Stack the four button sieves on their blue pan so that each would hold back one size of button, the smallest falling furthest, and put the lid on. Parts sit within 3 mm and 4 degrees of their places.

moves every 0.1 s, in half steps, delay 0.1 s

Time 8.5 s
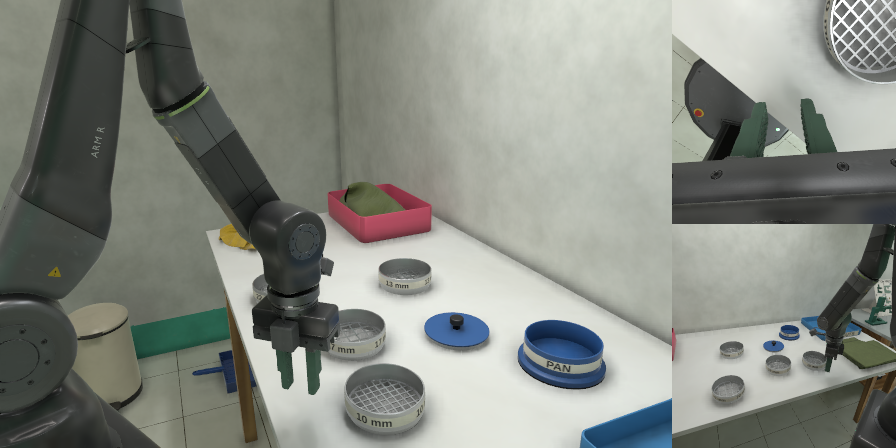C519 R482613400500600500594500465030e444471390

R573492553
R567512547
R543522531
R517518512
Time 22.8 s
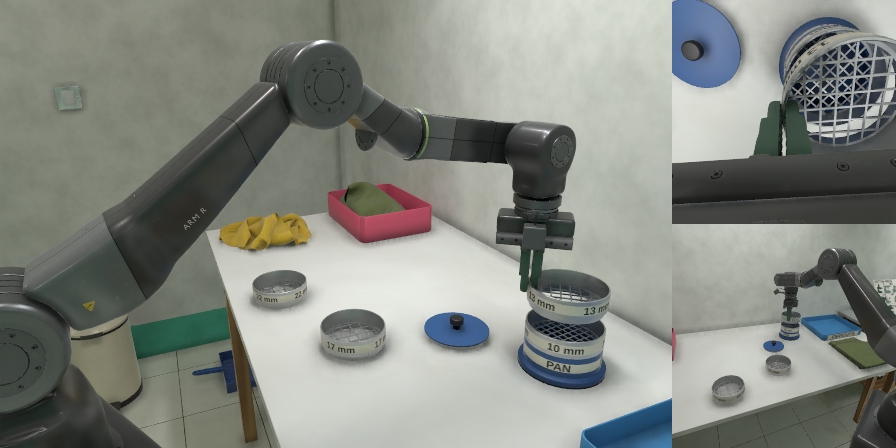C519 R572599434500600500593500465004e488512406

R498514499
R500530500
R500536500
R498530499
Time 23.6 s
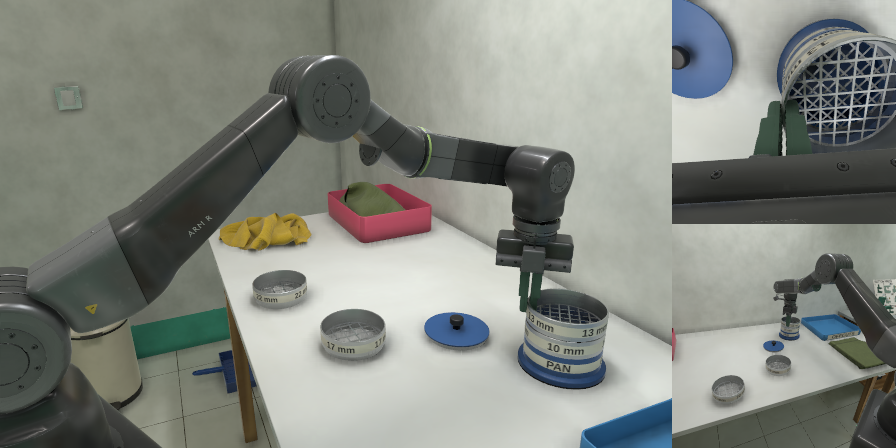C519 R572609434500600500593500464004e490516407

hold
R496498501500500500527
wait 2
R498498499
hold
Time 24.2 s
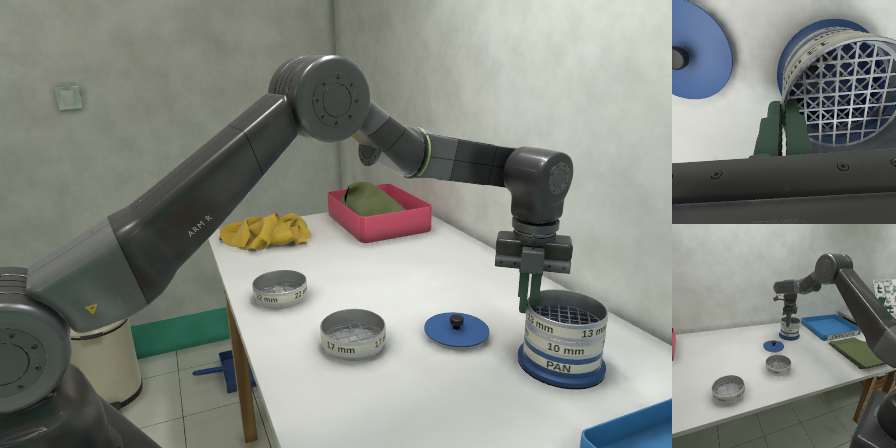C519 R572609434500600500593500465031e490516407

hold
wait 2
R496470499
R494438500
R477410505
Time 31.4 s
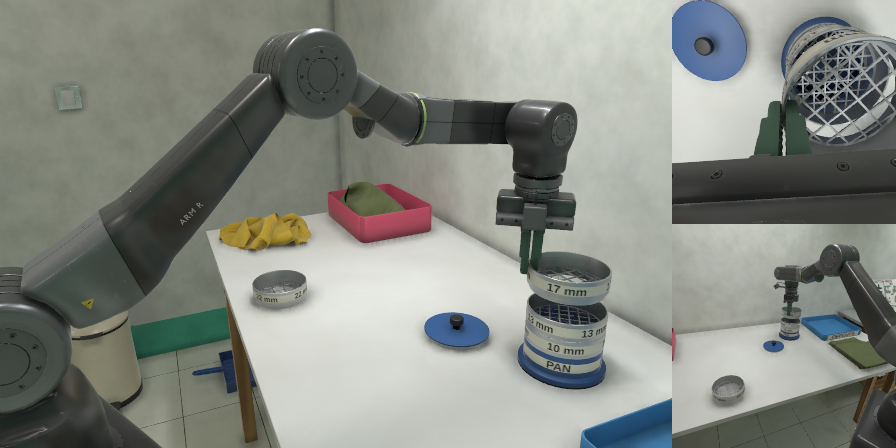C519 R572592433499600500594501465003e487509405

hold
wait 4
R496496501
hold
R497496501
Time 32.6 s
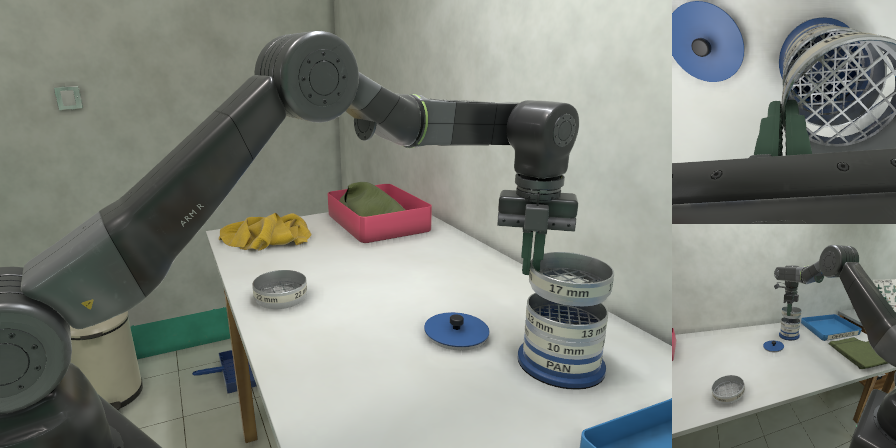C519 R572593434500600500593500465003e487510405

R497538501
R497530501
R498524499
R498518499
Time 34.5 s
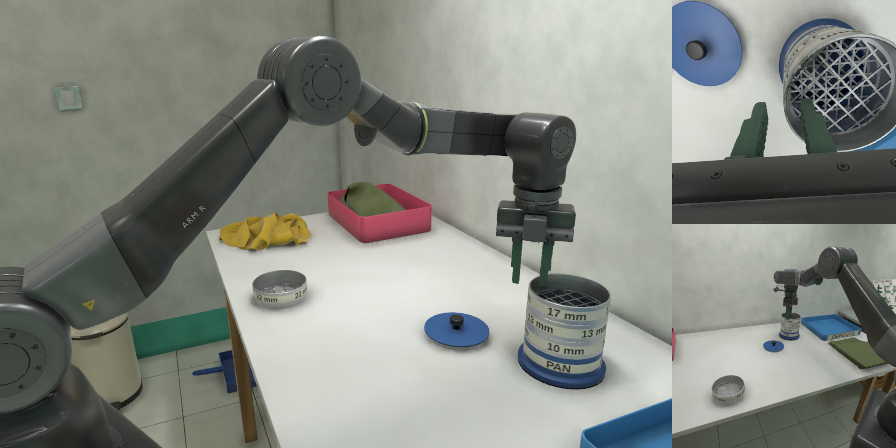C519 R570592435500600500593500465030e485508406

R421458544
R405492553
R399512558
R399516558
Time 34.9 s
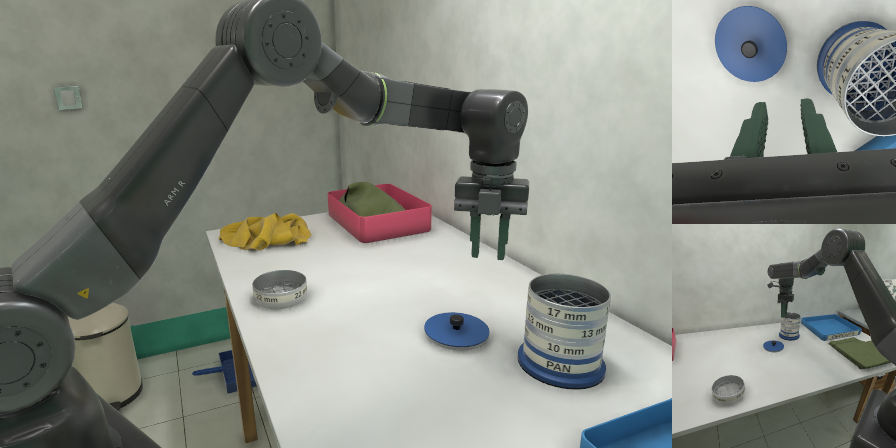C519 R549589447500600500594500465030e473497409

R398518555
R398520555
R400520556
R400520556
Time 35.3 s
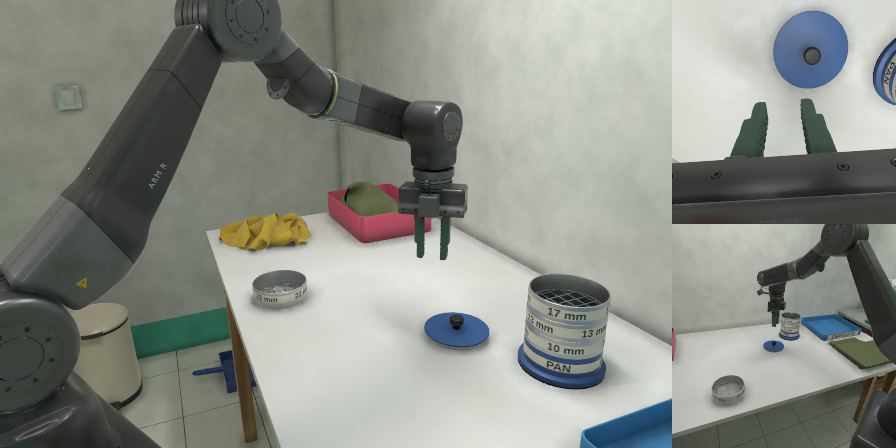C519 R528593459500600499594500465030e461491414

R400520554
R400518554
R400520556
R402520556
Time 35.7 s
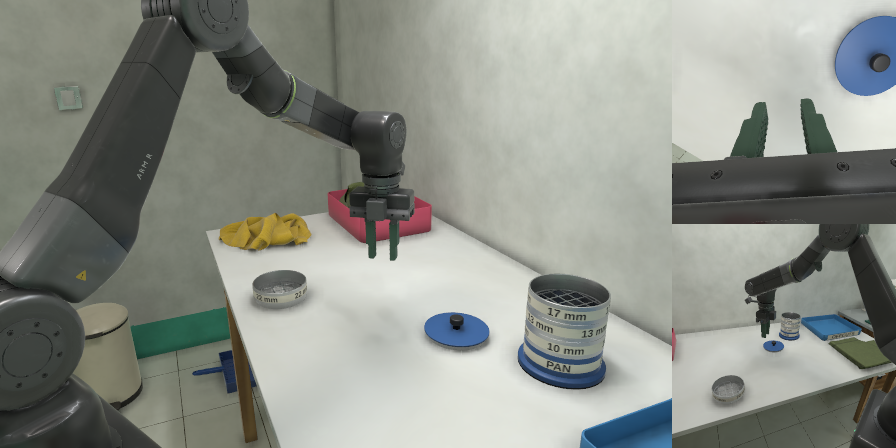C519 R507598471500600499594500465030e451488419

R402520554
R400520554
R400520554
R400520554
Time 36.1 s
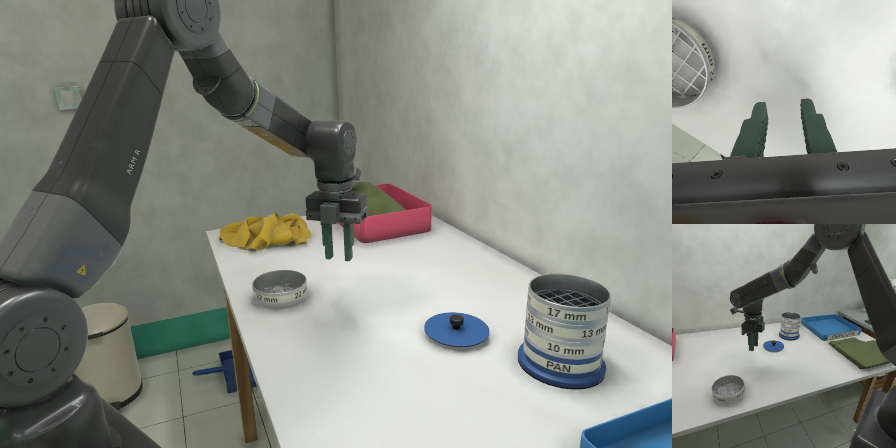C519 R486603483500600499594500465030e440488425

R402520554
R402520554
R402520554
R402520554
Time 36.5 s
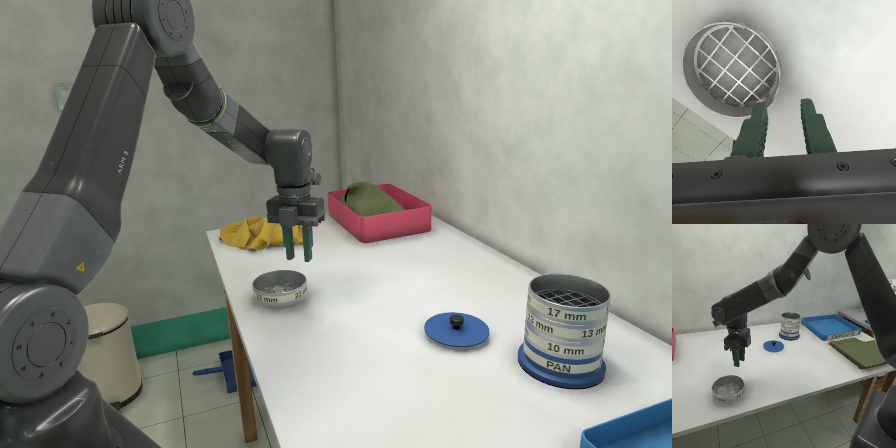C519 R467607494500600499593500465030e430490432

R402524554
R408526550
R429530538
R452528524
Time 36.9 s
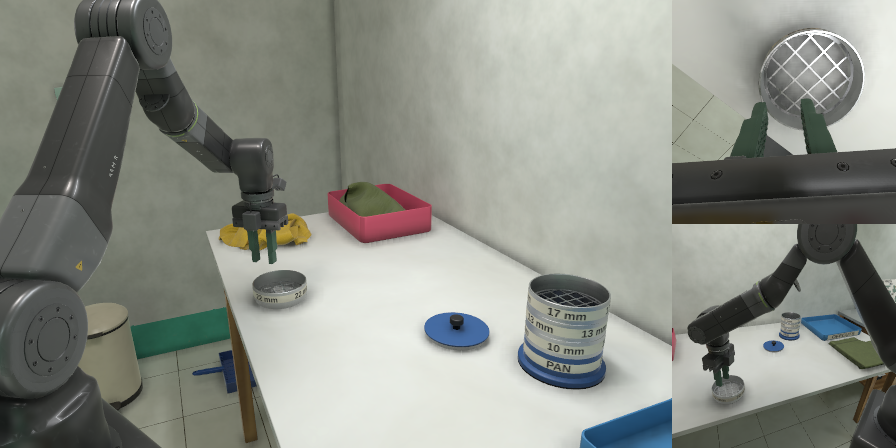C519 R449613504500600499594499465030e421494439

R477518512
hold
hold
R501498496
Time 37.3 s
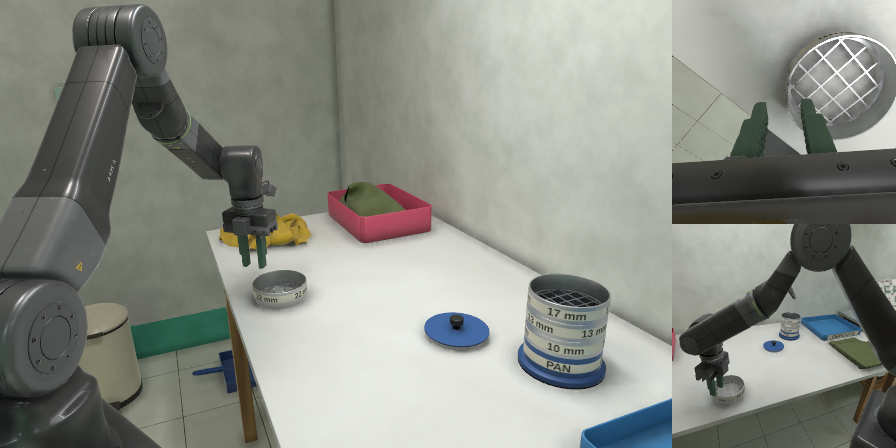C519 R446615506500600500594500465030e419496441

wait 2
R501498496
R504498495
hold
R501498496
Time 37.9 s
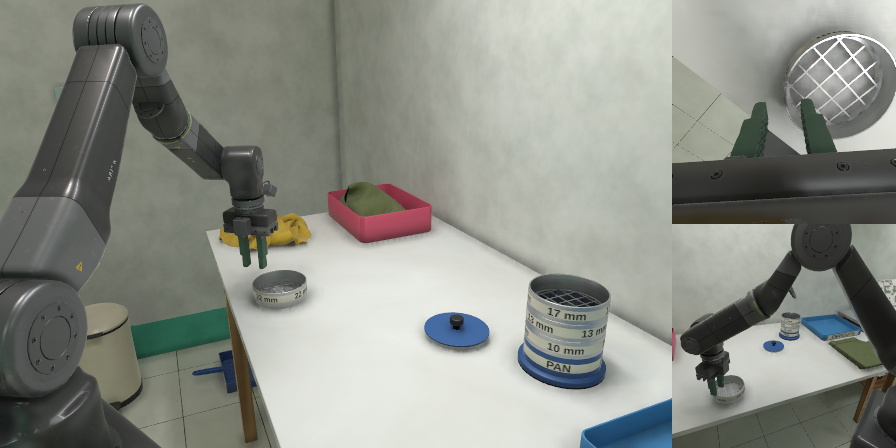C519 R446615506500600500594500465030e420496441

hold
hold
R499524496
R498550493
R498556493
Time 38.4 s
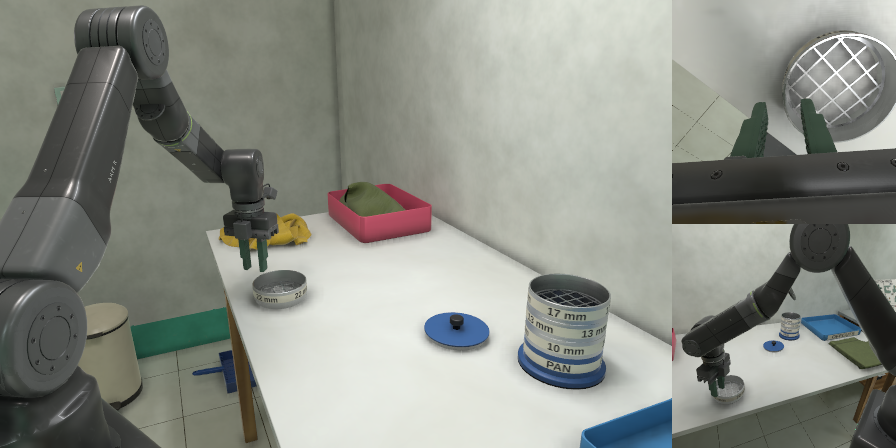C519 R446622505500600499594500465030e420498443

R499544496
R499524496
hold
hold
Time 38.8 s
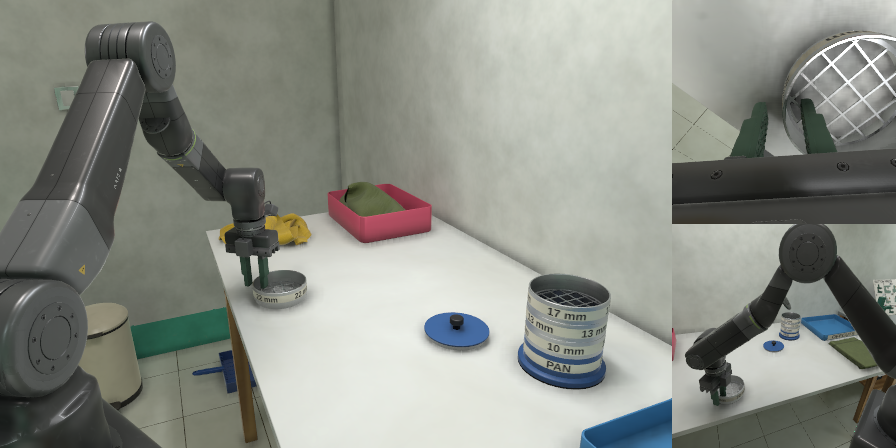C519 R446627505500600500594500465030e420501445

R501498498500500500470
hold
hold
hold
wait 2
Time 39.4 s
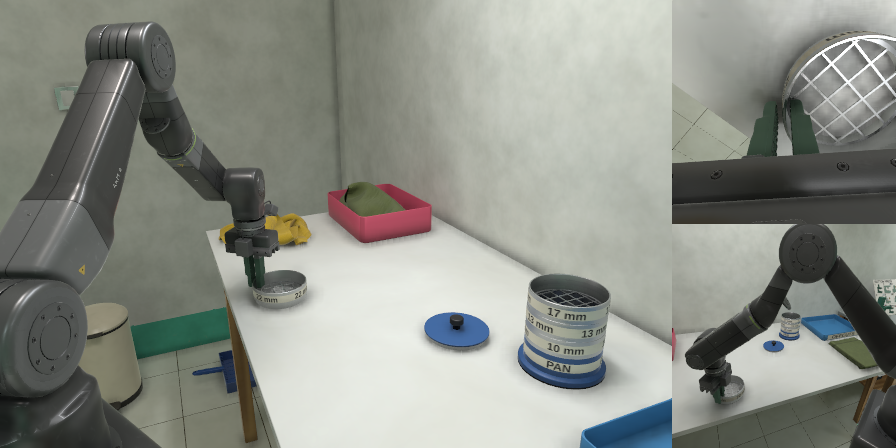C519 R446627505500600499594500465004e420502446

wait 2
R503470497
R509440492
R530418480
R553416467
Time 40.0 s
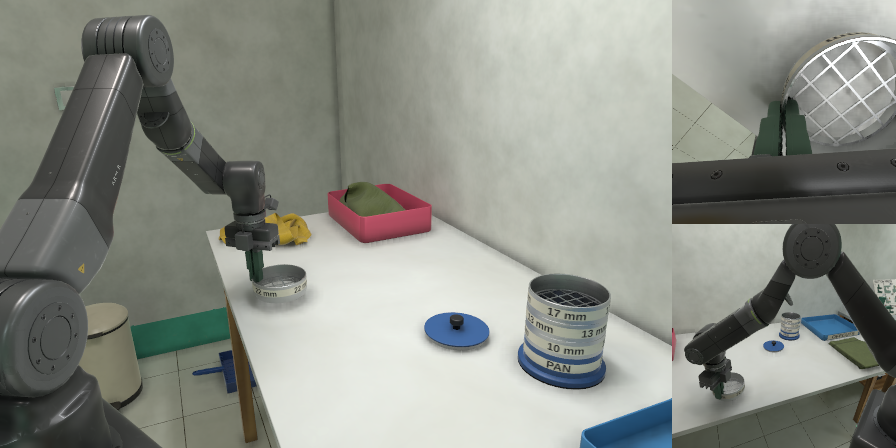C519 R447619504500600500594500465003e421496440

R576428455
R588446449
R593460446
R596464445
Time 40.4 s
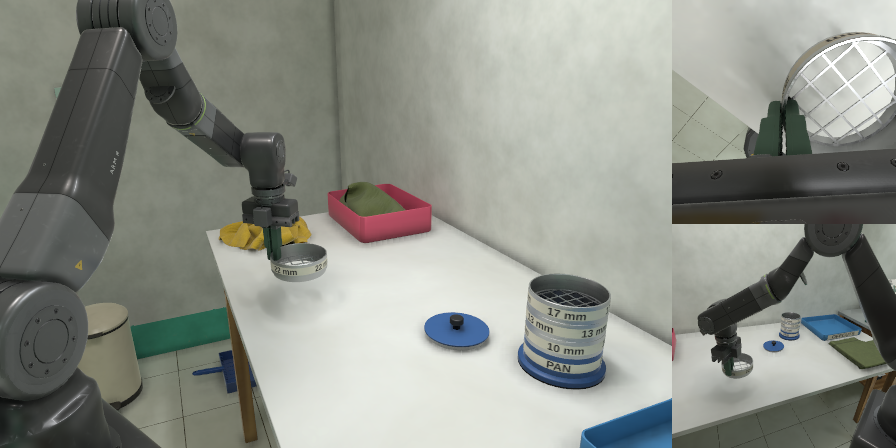C519 R464605495499600500594500465003e429488431

R596466443
R596466443
R594468442
R594466442
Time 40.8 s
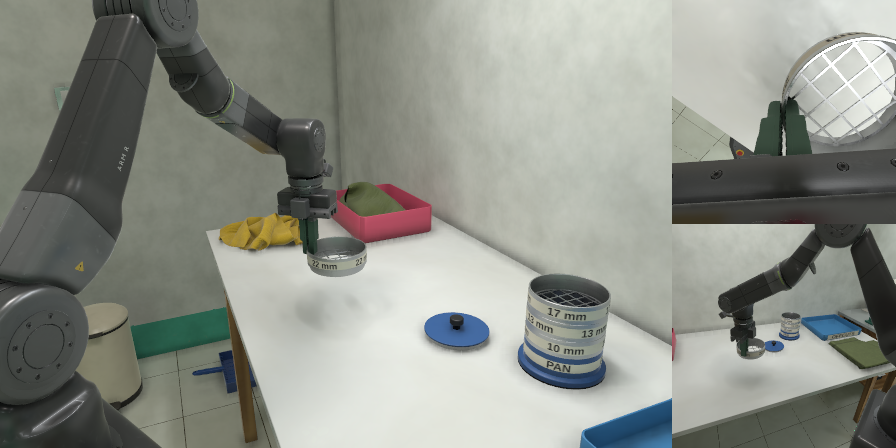C519 R484599483499600500594501465003e439485423

R596466445
R596466445
R596468443
R596466443
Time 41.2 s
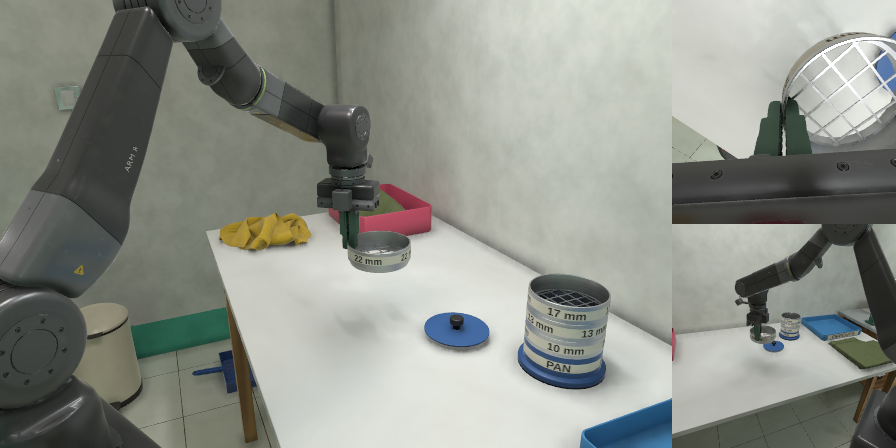C519 R505592472499600500594500465003e448485417

R596466445
R594468444
R594472444
R596474443
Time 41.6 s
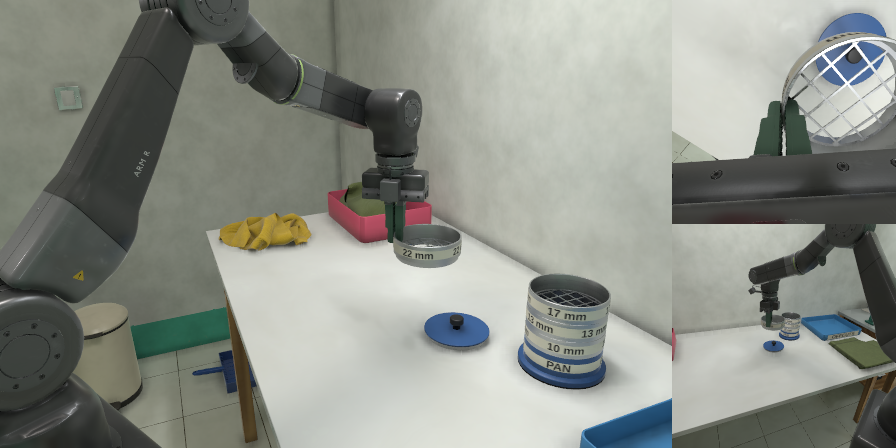C519 R528585458499600500594500465003e458487412

R598480444
R598484444
R596490443
R597492441
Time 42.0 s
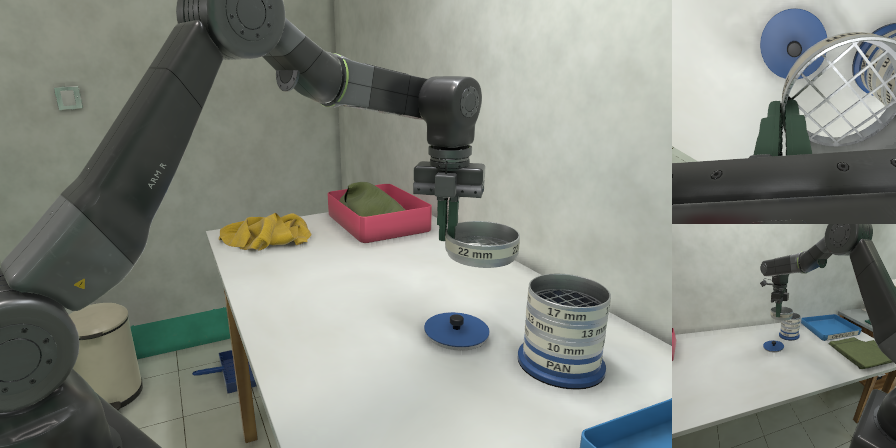C519 R547582448499600500594501465003e470494408

R597498441
R593502446
R575510457
R550514470501500498500
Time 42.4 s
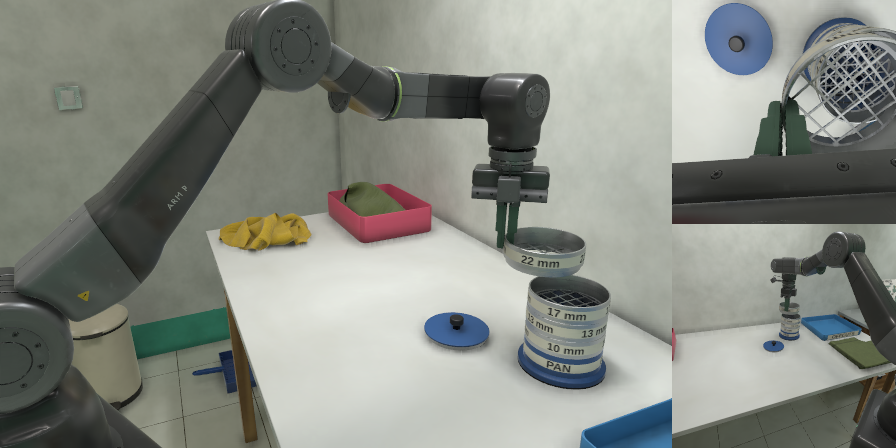C519 R569583435499600500594501465003e483505405

R524508485
R506500496
hold
hold
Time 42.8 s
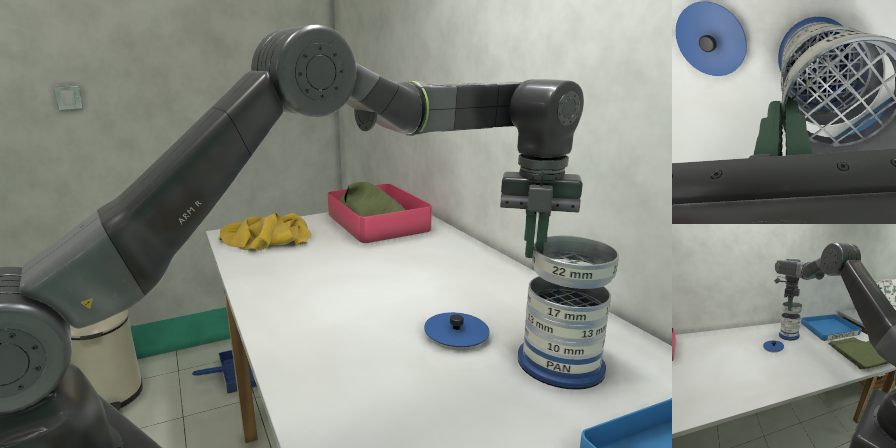C519 R572584433500600500594500465003e486508404

hold
hold
R496496501
R495496503
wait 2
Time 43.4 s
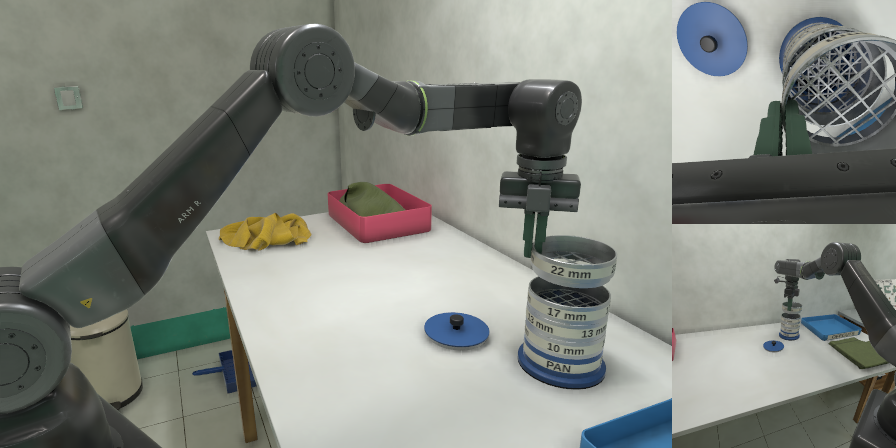C519 R572584434500600500594500465003e485507405

hold
R498514499
R498532499
R498538499
R498530499
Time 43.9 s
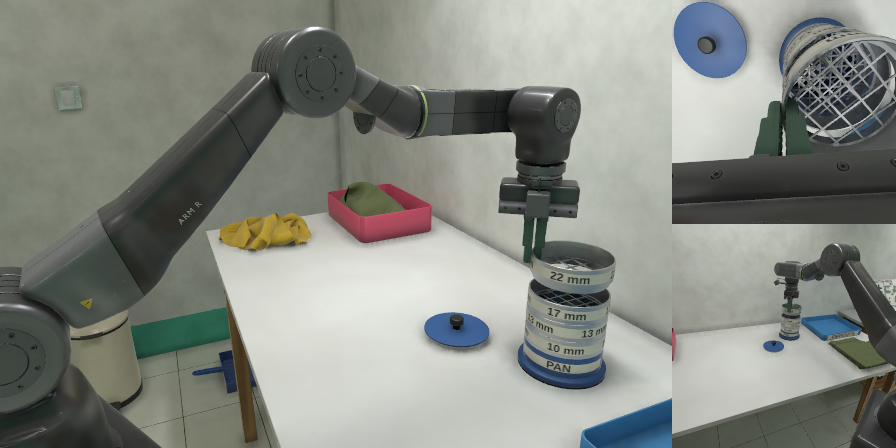C519 R572590434500600500594500465003e486509405

R496524499
R496520499
R497510501
hold
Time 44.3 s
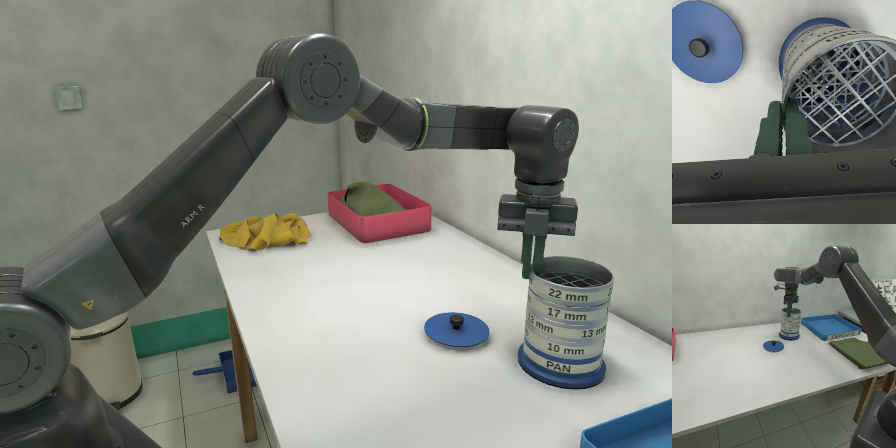C519 R572594434500600500594500465003e487510405

hold
hold
R498500499500500500527
hold
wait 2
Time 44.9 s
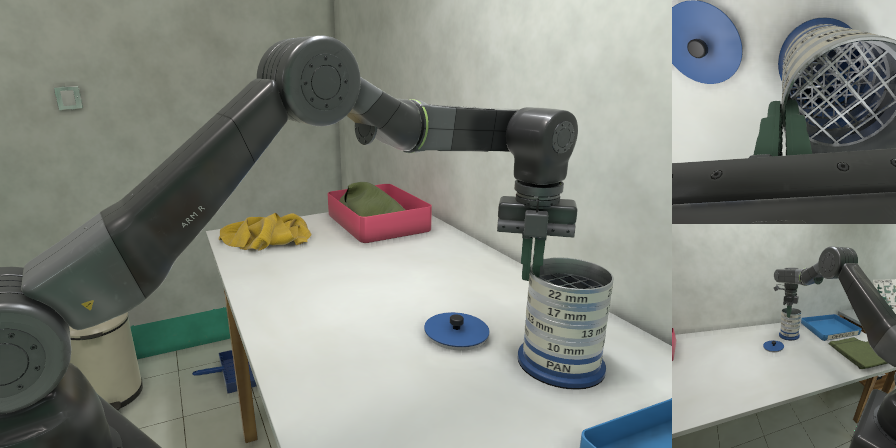C519 R572594434500600500594500465022e487511406

hold
hold
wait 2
R496470501
R490444505503500499500
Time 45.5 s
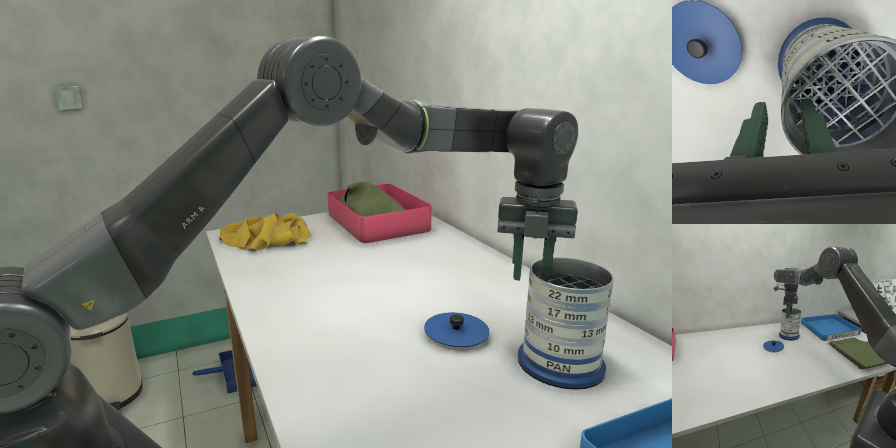C519 R572593434500600500594500465030e487510405

R466436520505500497500
R441456538509500497520
R431500549512500495500
R431548549515500494500
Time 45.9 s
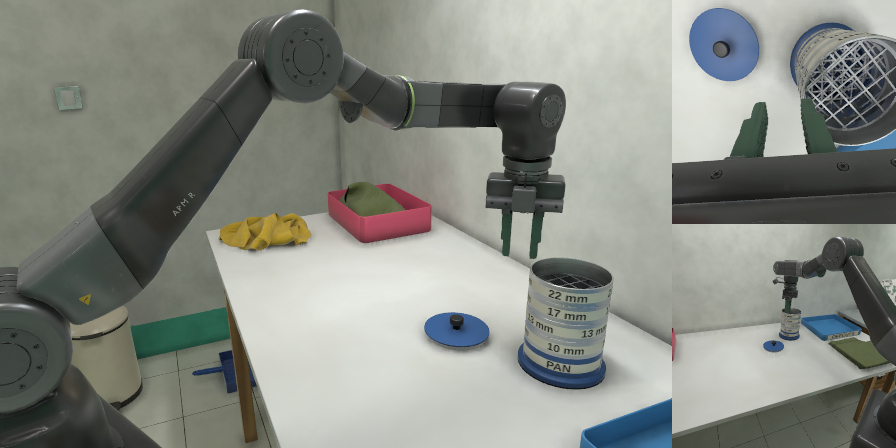C519 R564584439502600505594500465030e478499405

R437578545516500495500
R445586539517500493500
R453592535517500493500
R457592530515500494500
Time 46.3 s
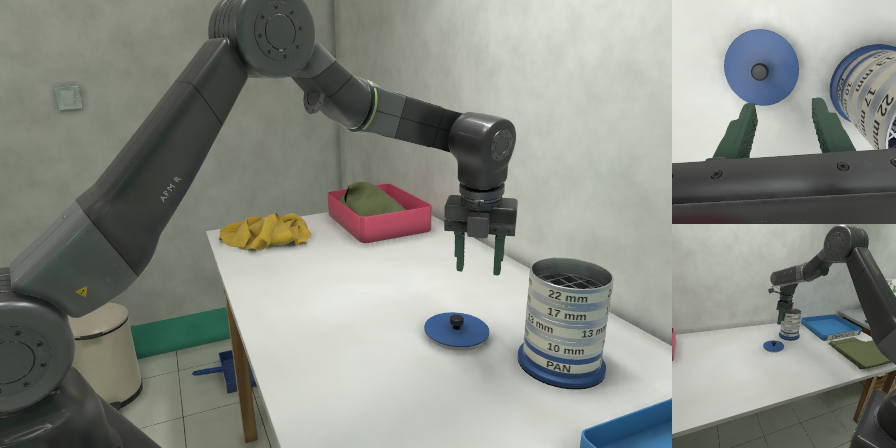C519 R552600449506598516593500465050e474497408

R469576519509500497500
R479554512505500497500
R490530505
hold
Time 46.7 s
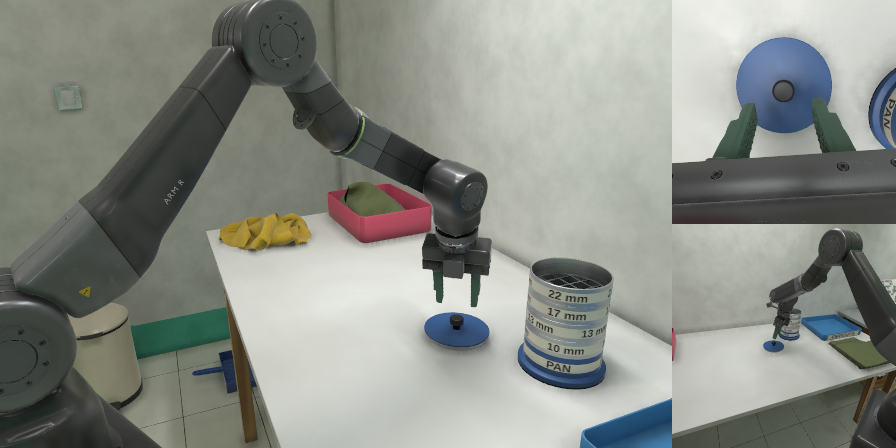C519 R546616453509597522593500464050e475500411

hold
hold
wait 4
R503524505
R507548511
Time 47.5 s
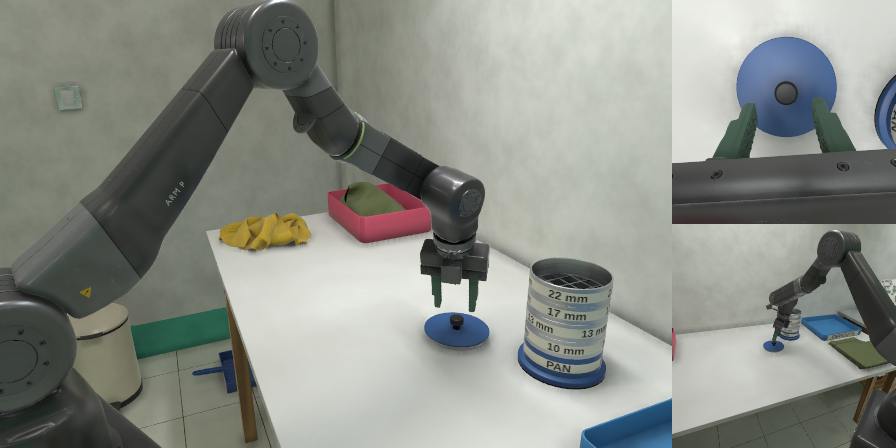C519 R546616453509597522593500464050e476501412

R506556513
R503544511
R498524506
R499506502
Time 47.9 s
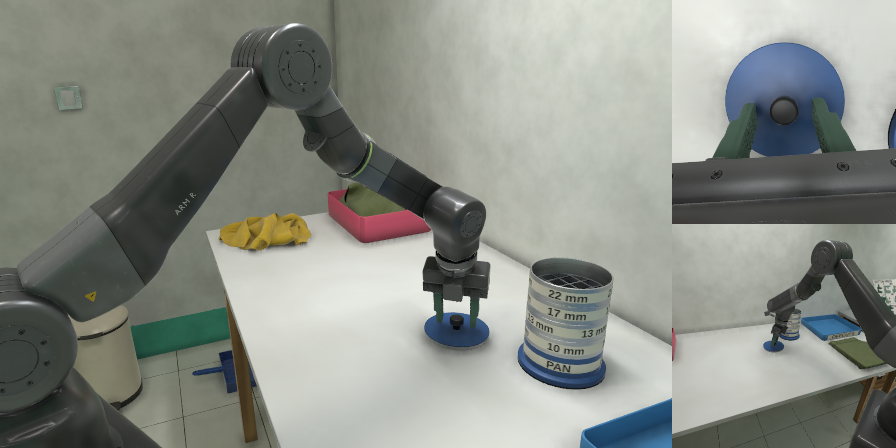C519 R548628455508597522593500465050e479508415

hold
R498498499502500501460
R498498499502500501460
R498498499500500500460
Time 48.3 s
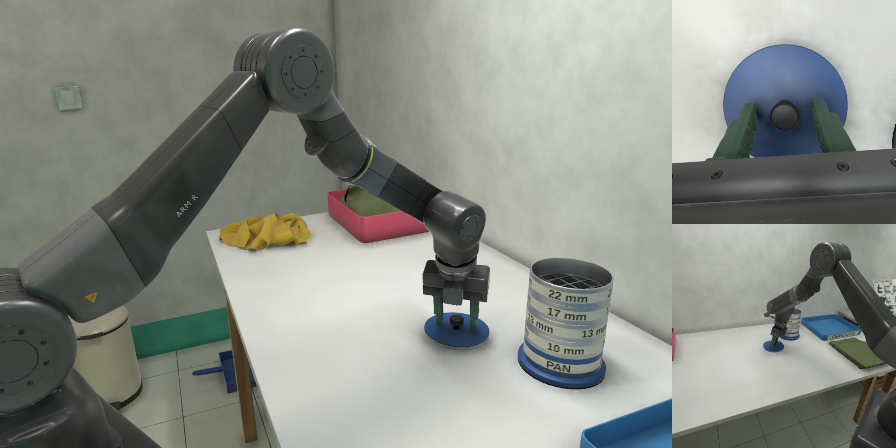C519 R548627455508597523593500465050e479508415

R498498499500500500460
R498498499500500500475
hold
hold
hold
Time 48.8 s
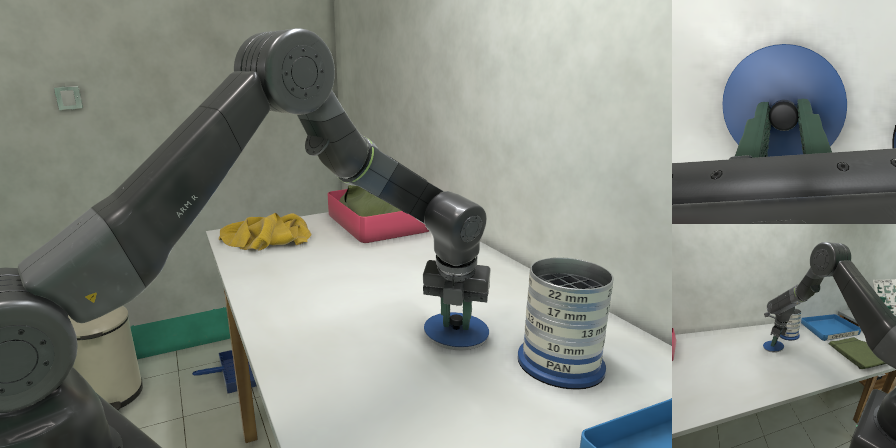C519 R548627455508597523593500464025e479508415

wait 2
R498470499
R501440498
R504408495
R507392492
R513384487
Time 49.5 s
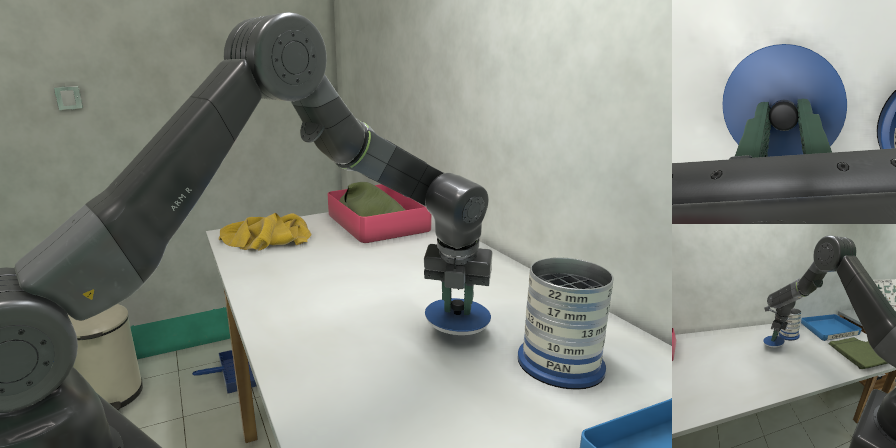C519 R549614455508597523593500465025e475499410

R516386484
R521388482
R524394476
R539406464
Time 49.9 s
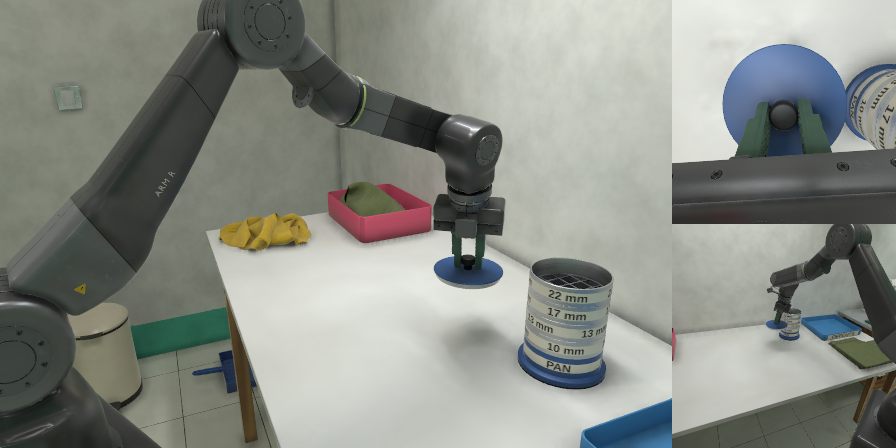C519 R553590451508597523593500465025e471492404

R556424451
R570460439
R576492434
R565508443
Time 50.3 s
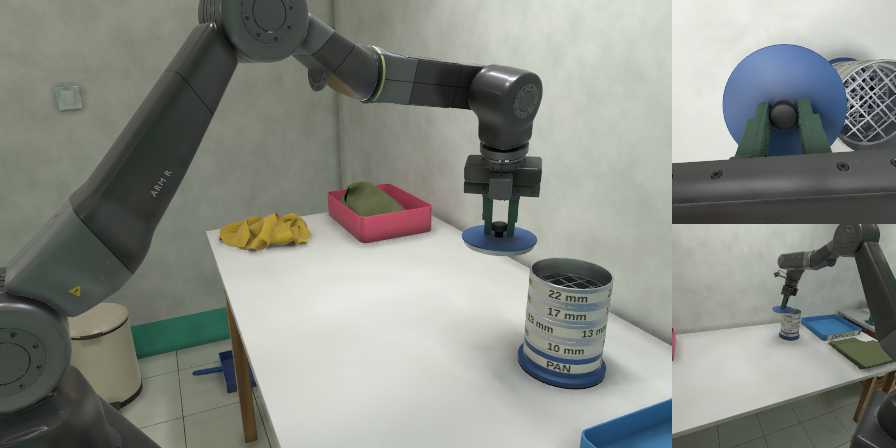C519 R568578439508597523593501465025e478495398

R545510458
R522504478
hold
hold
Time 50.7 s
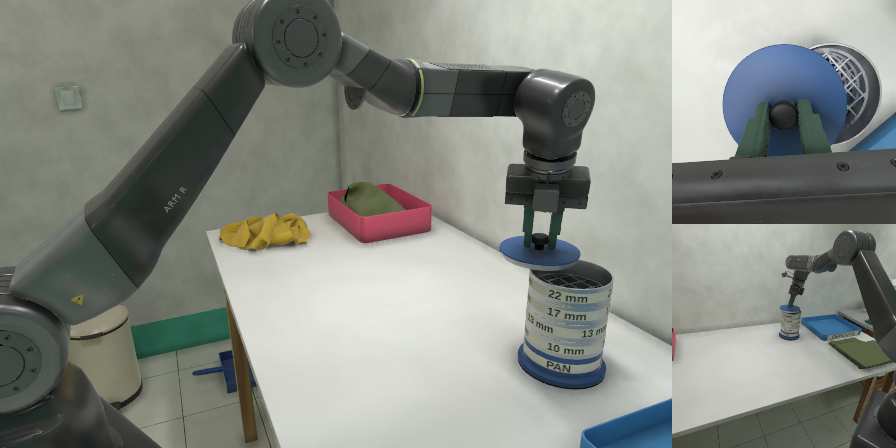C519 R575579433508597523594501465025e482499396

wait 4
R496498501
hold
hold
hold
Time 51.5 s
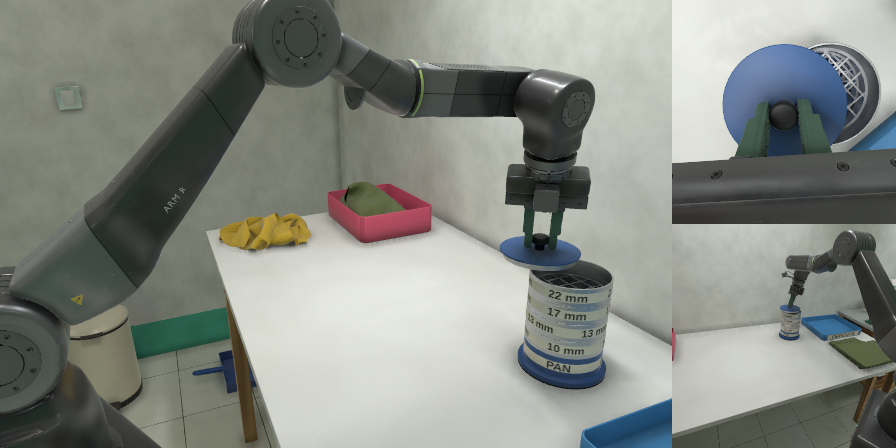C519 R574579433508597523593500465025e482499397

R520498492
R541500484
R553508479
R550516483
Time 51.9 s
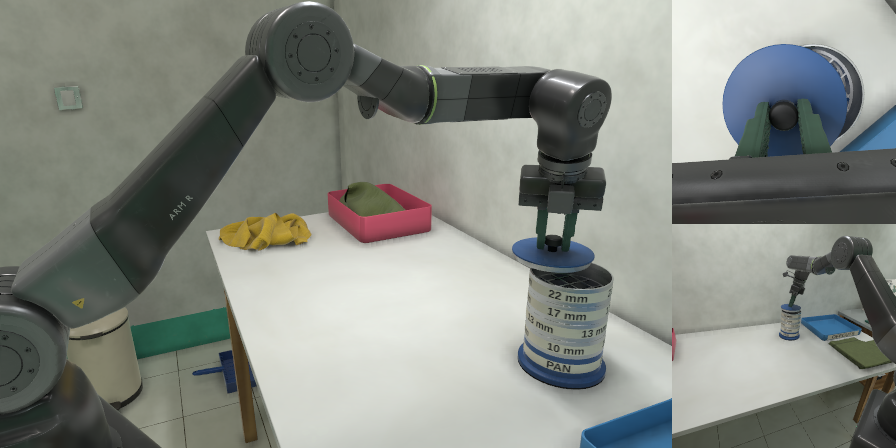C519 R583581430508597522594501465025e488505396

R531522489
R509524497
R498522499
R496522499
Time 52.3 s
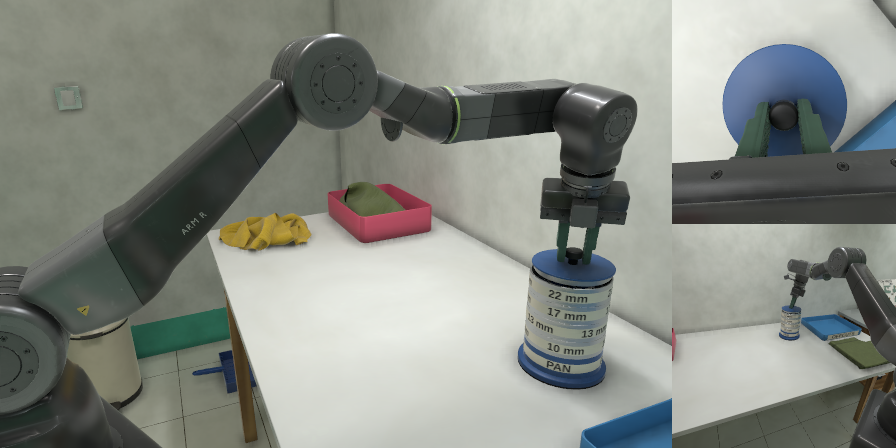C519 R586586429508597523593500465025e492511396

R498514499
hold
hold
hold
R496500501501500498526
